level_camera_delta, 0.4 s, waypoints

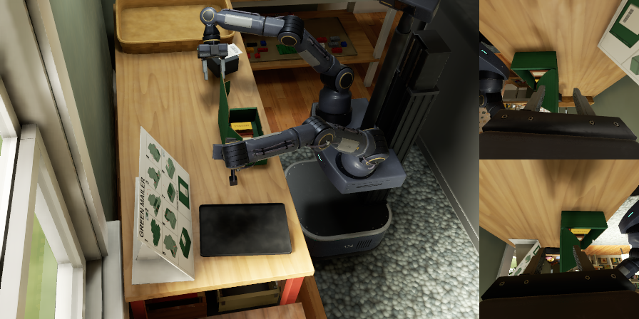R -18 1231 1471, 12 71 -70, 97 6 24, 55. L 38 1230 1092, -8 71 70, -100 -6 -5, 55. Base. Camera 2152, 5 76 65, 100 -6 0

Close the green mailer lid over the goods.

R492509500492510489500 L491508498512490493500 B500500500
